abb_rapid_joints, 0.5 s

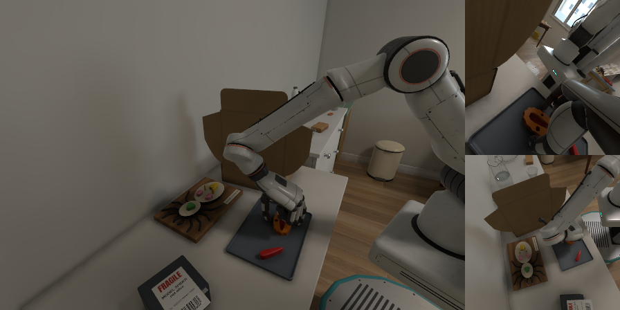R joints -40 36 92 -33 110 147, 415 282 26, -1 -1 -100, -80 -60 1, 46, tips 21 20 177, 21 113 178, 9 61 106, -14 57 94, -30 56 84. Torso joints 429. Camera 86 725 549, 71 -53 -46, -61 -79 -3
MoveAbsJ [-40.0,35.6,91.7,-33.2,109.6,147.3], vmax, fine, tool0;
g_MoveTo 46.1;
Set_thumb [21.2,19.9,176.7];
Set_index [21.3,113.4,177.9];
Set_middle [9.2,61.4,105.8];
Set_ring [-13.8,57.0,93.8];
Set_little [-29.9,55.6,84.5];
Set_torso [429.3];

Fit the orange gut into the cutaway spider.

MoveAbsJ [-40.0,35.5,91.8,-33.2,109.5,147.3], vmax, fine, tool0;
g_MoveTo 36.0;
Set_thumb [21.2,27.9,176.7];
Set_index [21.3,108.4,177.9];
Set_middle [9.1,61.9,105.5];
Set_ring [-13.8,57.1,93.9];
Set_little [-30.0,55.5,84.7];
